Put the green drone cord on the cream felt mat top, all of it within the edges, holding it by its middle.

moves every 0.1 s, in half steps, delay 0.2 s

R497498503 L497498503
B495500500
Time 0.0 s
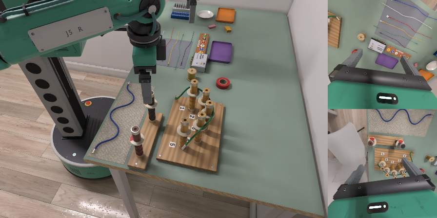C549 R488602358499600501498499600110e403555322 L524615477500600501498499600110e490571563

B482500500
B468500500
B463500501
L490492501 B469500501
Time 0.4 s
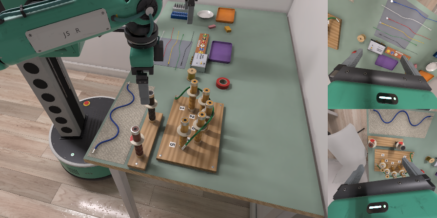C549 R485603358499600501498499600110e400555322 L520616477499600501498499600110e487571562

B483500500
hold
hold
hold
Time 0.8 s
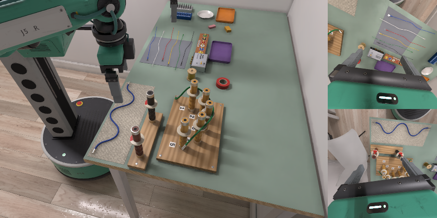C549 R471601358500600501497499600110e388555321 L507615476500600501498499600110e474571562

hold
hold
hold
hold
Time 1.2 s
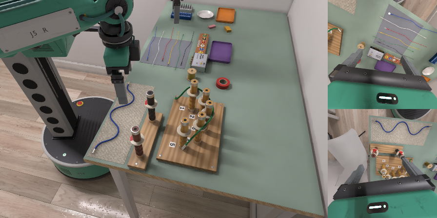C549 R473602358499600501497499600110e388555321 L508615476499600501498499600110e475571562

hold
hold
R496496501
R503500503500504500460
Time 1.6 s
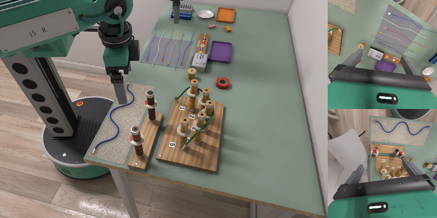C549 R473602358499600501497499600110e388555321 L509616476499600501498499600110e475571562

R518504508500512500460
R538508514500524500460
R557512520500538500480
R573514525499546499500
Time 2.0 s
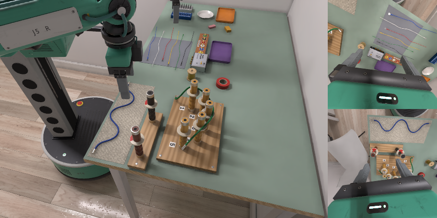C549 R476603359499600501504499600068e389553322 L508615476499600501498499600110e475571562

R583518530499552499500
R588520530500556497500
R591520530500558497500
R591520530500558497500
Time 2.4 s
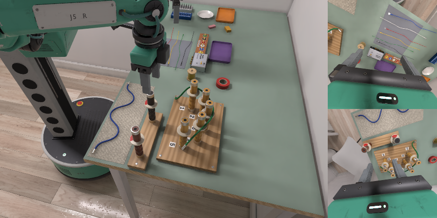C549 R492607364499600500538500593056e403541331 L509615476499600501498499600110e475571562

R590518531500558497500e593488552
R590518531500558497500e592518537
R590520528500558497500e591540524
R588524527500558497500e588546527
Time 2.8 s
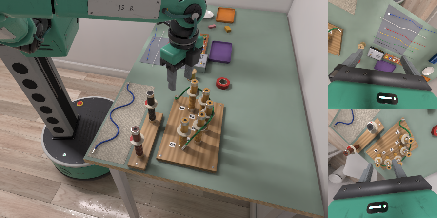C549 R511611370499600500573501569056e422534343 L509615477499600501498499600110e475571562

R587524528500558497500e587544534
R581530528500556497500e581538542
R569536523500550497500e571532543
R549540517500540497500e554536529
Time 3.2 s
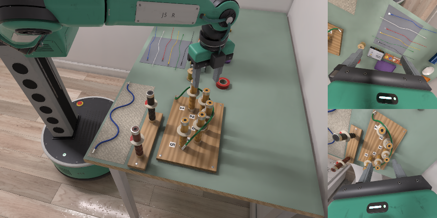C549 R530617376499600500594501533056e440542350 L509615476499600501498499600110e475571562

R524538508500526497500e534538507
R506528503500512497500
R497512500
L497498503
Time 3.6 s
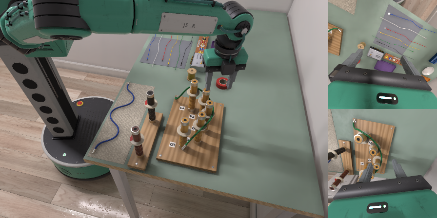C549 R539626378500600500600500508056e450549355 L509616477499600501498499600110e475571562

R497496503500500500500
hold
R497504503500500500470
R493516501
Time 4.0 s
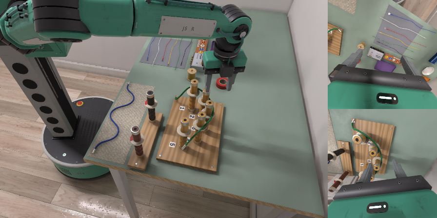C549 R539627378500600500600500508056e451550355 L509615477499600501498499600110e475571562

R490528501
R493540501499500501500
R496546501
R497546503
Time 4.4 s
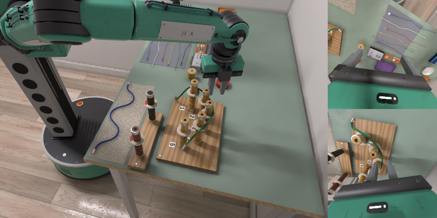C549 R538631378500600500600500508026e451551354 L509615476499600501498499600110e475571562

R499542501
R497534500
R499526501
R497522503
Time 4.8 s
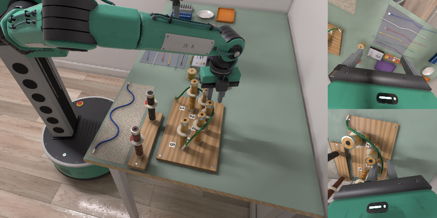C549 R538641378500600500600501508026e453555354 L509616476499600501498499600110e475571562

R497514503
hold
hold
R497496503500500500474
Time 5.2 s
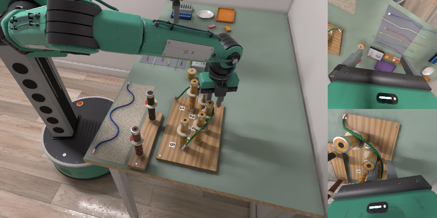C549 R538646378500600500600500508026e454557354 L509616476499600501498499600110e475571562

hold
hold
hold
hold
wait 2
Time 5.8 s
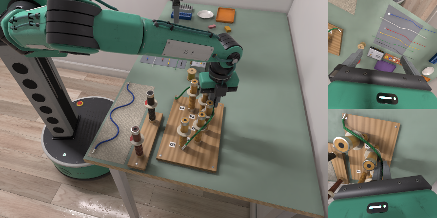C549 R538646378500600500600501508005e454557354 L509615476499600501498499600110e475571562

hold
hold
hold
R496496501
R494496503
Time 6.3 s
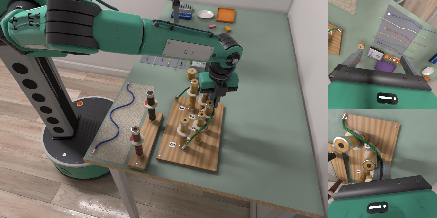C549 R538646378500600500600501508005e454557354 L509615476499600501498499600110e475571562

hold
hold
R499496501
R499494501
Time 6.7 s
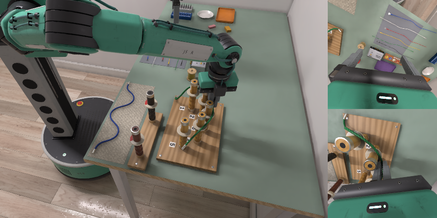C549 R538646378500600500600500508005e454557354 L509615476499600501498499600110e475571562

R499482501
R497468503
R497448503
R497432503
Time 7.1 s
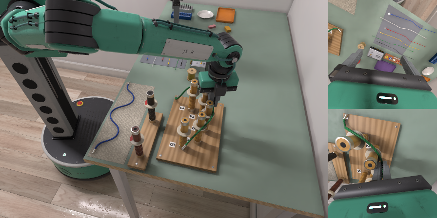C549 R538644378499600500600501508005e454556354 L509616476499600501498499600110e475571562

R497414500501502499500
R497402500500502497500
R499392499499502493500
R499388499499504490500
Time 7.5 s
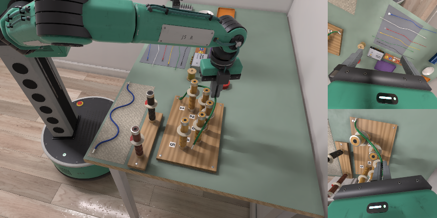C549 R538631378500600500600500507005e450551354 L509616476499600501498499600110e475571562

R497388497500504489500
R497388497502504490500
R490388495500504492500e479486492
R480390497499504490500e474488486
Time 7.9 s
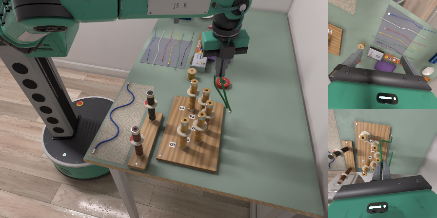C549 R538608378507600500600493505005e444543353 L509615477499600501498499600110e475571562

R463400493500504489500e460480483
R445406494499504490500e448474480
R424420492500504497500
R408438493501506504500
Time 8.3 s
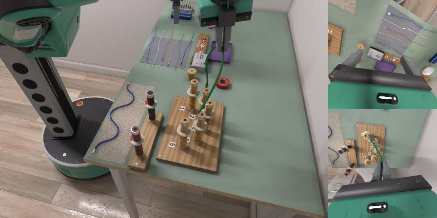C549 R534586376514599500599486502005e436538350 L509616476499600501498499600110e475571562

R397458490500508508500
R391470489500508508500
R387484491501506510500e427500467
R386494492501506510500e429510465
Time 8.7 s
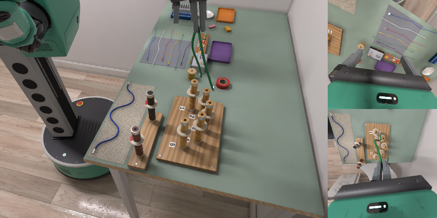C549 R517572374514599500599486498005e422534343 L509615476499600501498499600110e475571562

R384502493501506510500e433524461
R386510492501508510500e436536458
R388520492501508510500e441544457
R391532495500506511500e448554456
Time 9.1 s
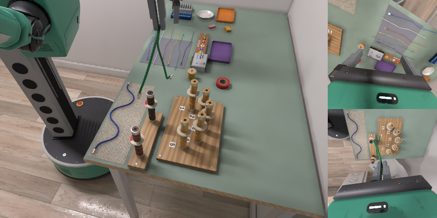C549 R493570372509600500599491493005e405537334 L509616476499600501498499600110e475571562

R398546497501506510500e449558460
R407560497500506508500e440550468
R418574497500504506500e437542477
R432586501e443544480
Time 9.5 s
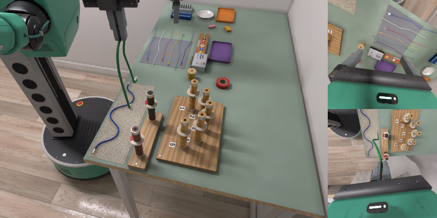C549 R471577370503600500599497488005e392549325 L509615476499600501498499600110e475571562

R450594503e457544483
R466594505500500503500e472542485
R479584504e489544486
R487570504
